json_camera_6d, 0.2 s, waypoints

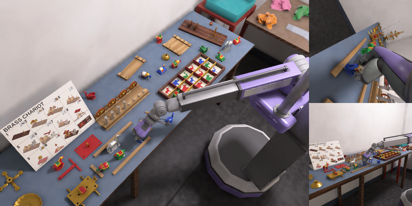R -86 189 1519, -34 38 86, -54 67 -51, 20, tips 15 29 122, 24 64 123, 6 64 124, -8 31 78, -18 32 70. Base. Camera 1405, 5 -57 -82
{"arm": {"position": [-0.086, 0.189, 1.519], "rotation": [0.771, 0.637, 0.021, -0.541, 0.671, -0.507], "gripper": 0.020, "thumb": [0.015, 0.029, 0.122], "index": [0.024, 0.064, 0.123], "middle": [0.006, 0.064, 0.124], "ring": [-0.008, 0.031, 0.078], "little": [-0.018, 0.032, 0.070]}, "base": [0.000, 0.000, 0.000]}

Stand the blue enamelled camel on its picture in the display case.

{"arm": {"position": [-0.086, 0.189, 1.519], "rotation": [0.771, 0.637, 0.021, -0.541, 0.671, -0.507], "gripper": 0.004, "thumb": [0.016, 0.038, 0.119], "index": [0.023, 0.062, 0.122], "middle": [0.006, 0.059, 0.122], "ring": [-0.009, 0.031, 0.077], "little": [-0.017, 0.032, 0.070]}, "base": [0.000, 0.000, 0.000]}
